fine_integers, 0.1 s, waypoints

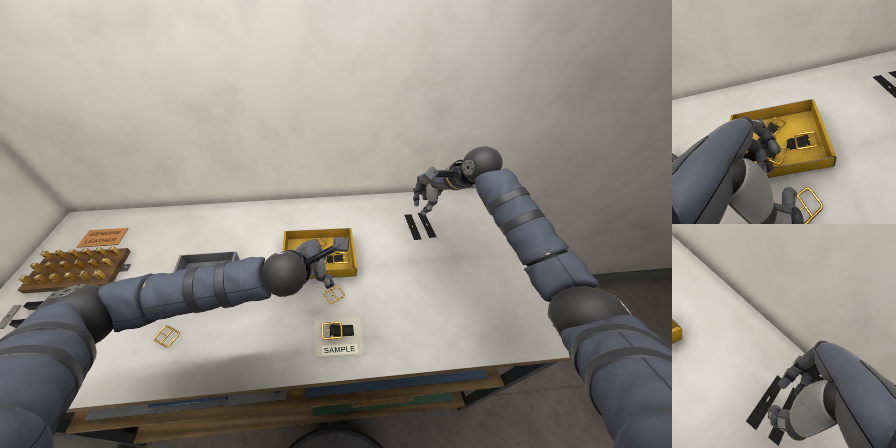R 677 -238 125, -4 8 -100, 96 28 -2, 13, tips 15 27 124, 15 66 126, 6 44 74, -10 41 66, -21 39 60. L 493 20 85, 10 -41 -91, -96 -27 1, 28, tips 16 -17 107, 16 -77 107, 6 -43 74, -10 -40 66, -21 -39 59. Base. Head 0 46. Camera 131 0 620, 69 0 -72, 0 -100 0
67666,-23818,12475,-18287,-24488,-590,1259,1467,2734,12403,1515,6610,12559,619,4376,7391,-974,4067,6564,-2145,3874,5987,49299,1984,8544,22547,-17073,4908,2780,1571,-1718,10680,1610,-7659,10745,649,-4339,7416,-958,-3993,6628,-2149,-3865,5949,0,0,0,5,8041

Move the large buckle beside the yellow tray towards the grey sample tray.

70142,-24220,10446,-19352,-23657,-790,1258,1445,2758,12395,1474,6625,12492,611,4375,7399,-975,4072,6570,-2126,3868,5986,47727,982,7450,23821,-15649,5222,2836,1505,-1739,10735,1610,-7646,10741,651,-4340,7426,-961,-3985,6628,-2065,-3900,5815,-4,-1,-2,11,7984
